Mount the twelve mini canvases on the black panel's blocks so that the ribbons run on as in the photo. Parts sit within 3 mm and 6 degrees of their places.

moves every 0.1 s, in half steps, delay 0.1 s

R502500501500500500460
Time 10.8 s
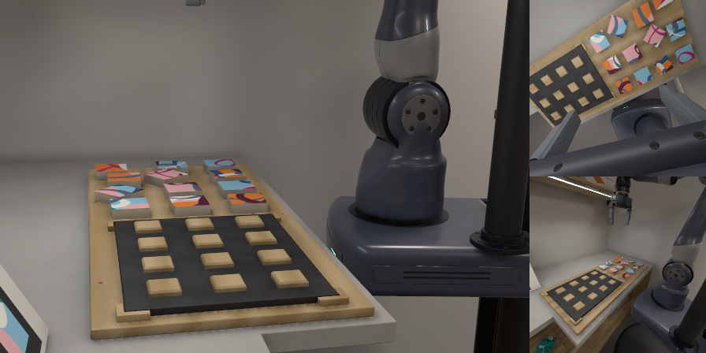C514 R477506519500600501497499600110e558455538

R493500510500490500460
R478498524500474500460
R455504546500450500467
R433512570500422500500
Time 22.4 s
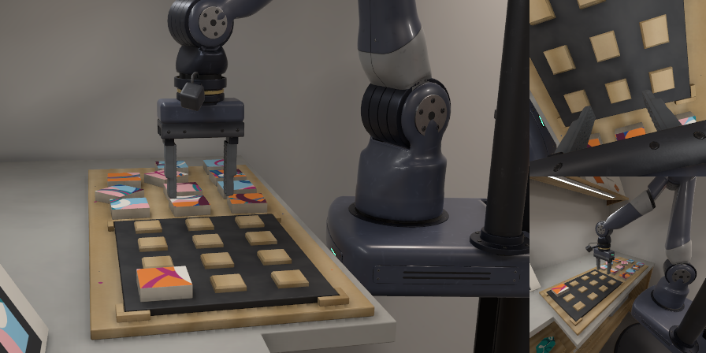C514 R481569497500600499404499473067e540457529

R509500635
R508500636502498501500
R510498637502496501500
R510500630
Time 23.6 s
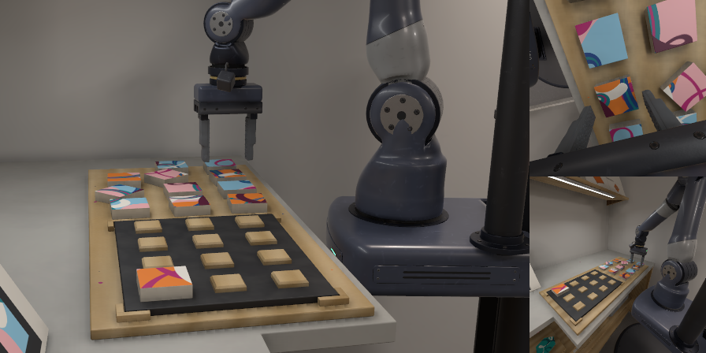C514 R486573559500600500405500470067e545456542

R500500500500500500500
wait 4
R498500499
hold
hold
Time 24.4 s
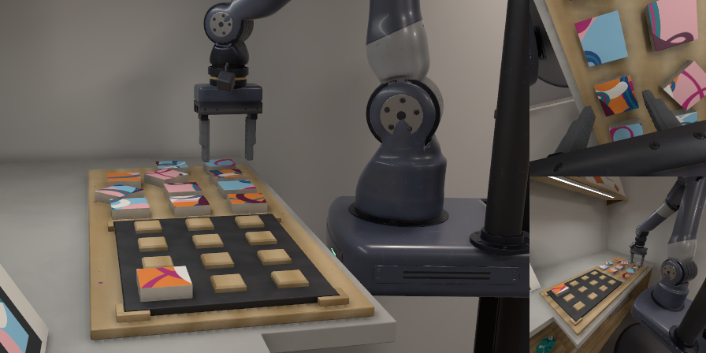C514 R486573559500600500405500470067e544456542

R500500500
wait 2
R503508500
R503516500
R503522500
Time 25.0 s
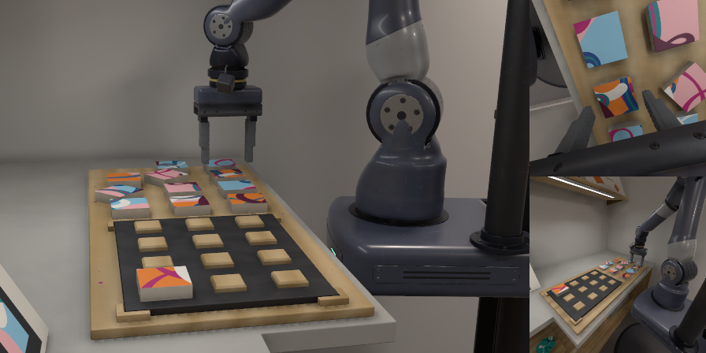C514 R486574559500600500405500470067e544456543

R502528501
R502528501
R502524501
R502516501
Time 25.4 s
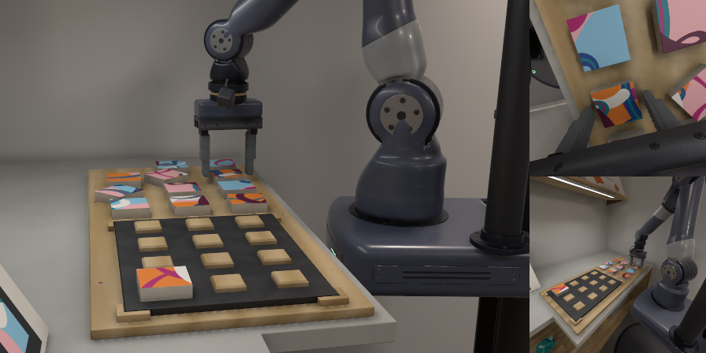C514 R486581559500600500405500470067e538458544

R500510500
R500506500
hold
hold
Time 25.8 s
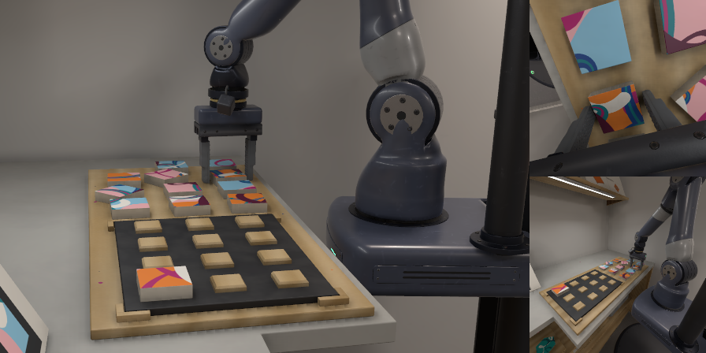C514 R486582559500600500405500470067e537458545

R502500501500500500478
hold
hold
hold
R500498500
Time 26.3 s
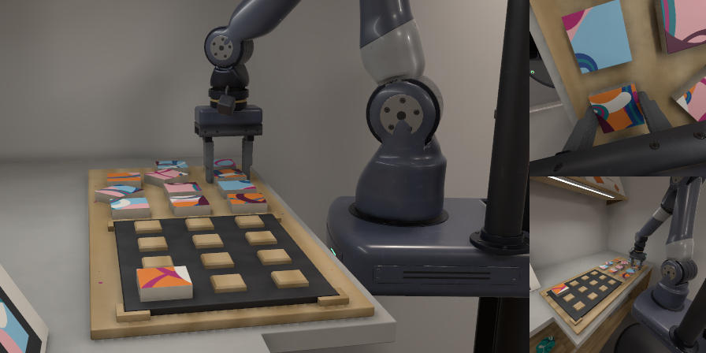C514 R486582559500600500405500470055e537458545

hold
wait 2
R500486500
R500472500
R501458498
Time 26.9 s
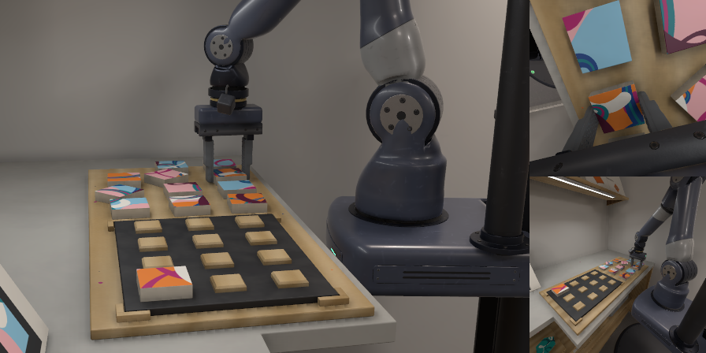C514 R486581559500600500405500470054e538458544

R501450491
R501454474
R503466451
R505482425
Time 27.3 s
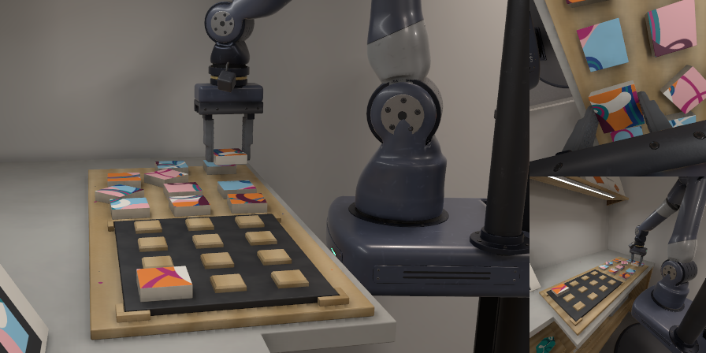C514 R487571555500600500405500470054e548456540

R507494401
R509500378498502499500
R509500368
R509500361497502500500
